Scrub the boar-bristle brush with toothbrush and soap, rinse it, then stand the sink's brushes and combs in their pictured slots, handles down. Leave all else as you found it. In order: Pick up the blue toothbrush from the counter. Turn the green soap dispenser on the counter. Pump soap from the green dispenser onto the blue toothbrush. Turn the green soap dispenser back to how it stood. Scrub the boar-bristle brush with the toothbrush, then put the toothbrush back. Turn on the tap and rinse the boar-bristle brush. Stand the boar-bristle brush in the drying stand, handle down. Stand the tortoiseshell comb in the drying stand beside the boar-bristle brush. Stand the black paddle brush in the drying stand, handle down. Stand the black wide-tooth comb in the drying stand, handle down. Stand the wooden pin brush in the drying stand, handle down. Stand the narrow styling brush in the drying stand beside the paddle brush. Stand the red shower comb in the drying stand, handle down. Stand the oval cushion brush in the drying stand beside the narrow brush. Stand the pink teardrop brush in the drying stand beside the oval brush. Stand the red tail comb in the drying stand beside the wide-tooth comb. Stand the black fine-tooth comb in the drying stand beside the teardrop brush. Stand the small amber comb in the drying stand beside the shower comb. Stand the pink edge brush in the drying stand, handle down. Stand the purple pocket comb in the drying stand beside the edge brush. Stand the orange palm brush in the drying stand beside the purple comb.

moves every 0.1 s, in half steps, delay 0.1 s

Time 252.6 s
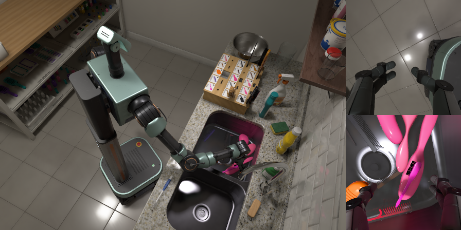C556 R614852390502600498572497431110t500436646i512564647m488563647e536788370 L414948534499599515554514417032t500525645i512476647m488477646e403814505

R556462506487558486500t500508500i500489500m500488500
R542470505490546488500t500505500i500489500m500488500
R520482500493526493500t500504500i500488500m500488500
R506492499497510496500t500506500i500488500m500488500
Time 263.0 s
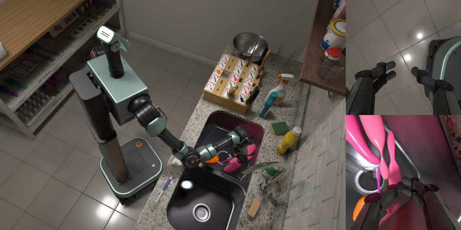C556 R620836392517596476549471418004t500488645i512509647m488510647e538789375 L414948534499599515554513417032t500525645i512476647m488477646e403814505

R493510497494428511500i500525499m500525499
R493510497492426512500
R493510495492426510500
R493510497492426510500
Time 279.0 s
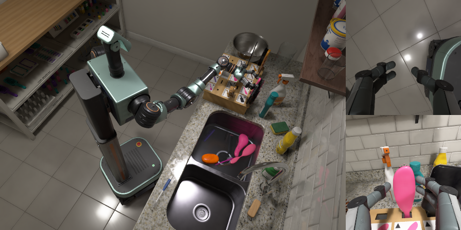C556 R641767487588521457455504411052t500465645i512534647m488534646e534771458 L414948534499599515554513417032t500525645i512476647m488477646e403814505

R447478520502500502500t500496500i500505500m500504500
R452470507509502515500t500487500i500513500m500513500
R465462486520504529500t500480500i500520500m500521500
R472456460532504543500t500476500i500525500m500525500
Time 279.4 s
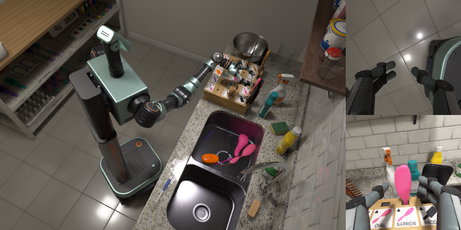C556 R631762490586528458455505411067t500457645i512542647m488541647e528773461 L414948534499599515554513417032t500525645i512476647m488477646e403814505

R473464440538500550500t500481500i500521499m500521499
R468478426541490545500t500487500i500513499m500512499
R465498419541482537500
R468520412539476525500i500502500m500502500
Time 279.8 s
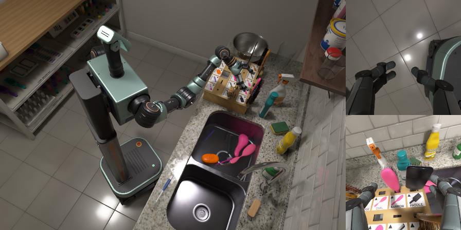C556 R625758479573563473455515412113t500434646i512565646m488565646e534771458 L414948534499599515554513417032t500525645i512476647m488477646e403814505

R473536409533472516500
R479554406522468510500
R485560407514468508500
R486568411504468509500
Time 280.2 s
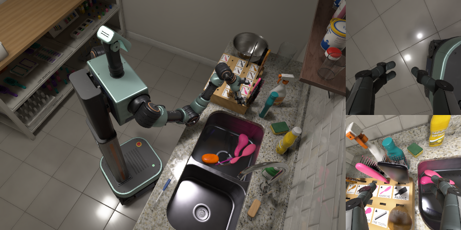C556 R619766462569573501471529409116t500433646i512566646m488566646e540785436 L414948534499599515554513417032t500525645i512476647m488477646e403814505

R484574413494470513500
R483580416487472519500
R483586416482472524500
R483592418480472526500
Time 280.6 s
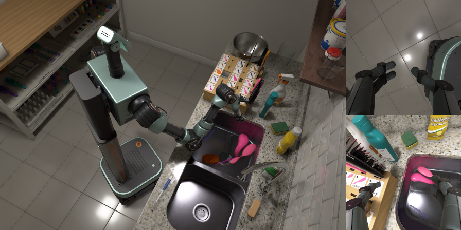C556 R616783444559580511488522403116t500433646i512566646m488566646e542792402 L414948534499599515554513417032t500525645i512476647m488477646e403814505

R483594420478474526500
R481596418478474526500
R479596416481474528500
R477596417483476528500
